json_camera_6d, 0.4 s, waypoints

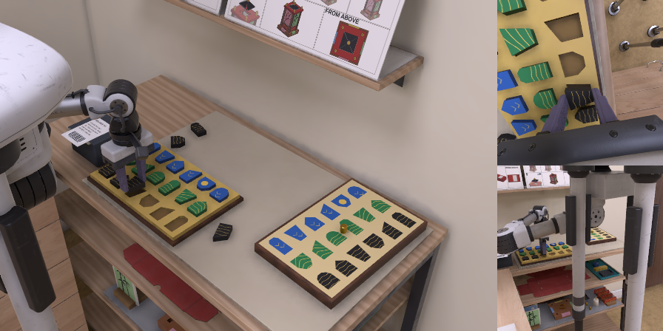R -271 37 1365, -1 80 60, -70 43 -57, 41. Base. Camera 1722, 1 -79 -61
{"arm": {"position": [-0.271, 0.037, 1.365], "rotation": [0.718, 0.423, -0.553, -0.696, 0.430, -0.575], "gripper": 0.041}, "base": [0.000, 0.000, 0.000]}

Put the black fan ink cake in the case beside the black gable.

{"arm": {"position": [-0.270, 0.043, 1.370], "rotation": [0.717, 0.423, -0.554, -0.697, 0.430, -0.574], "gripper": 0.035}, "base": [0.000, 0.000, 0.000]}
